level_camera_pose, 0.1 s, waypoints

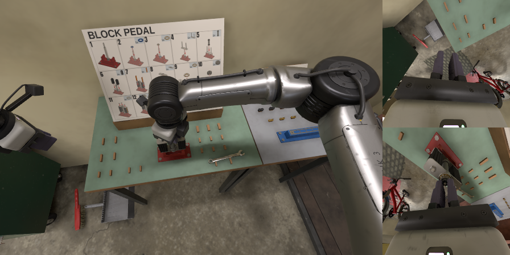R -54 455 232, 0 100 0, 44 0 90, 10. L -386 403 191, 9 98 15, 85 0 -53, 15. Base. Head -8 60. Camera 604, 0 87 50, 100 0 0
R486614308500600500544500590010 L403601298509598515585500447015 B500500500 E500500

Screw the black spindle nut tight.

R485614308500600500569500572007 L403600298509598515585500447015 B500500501
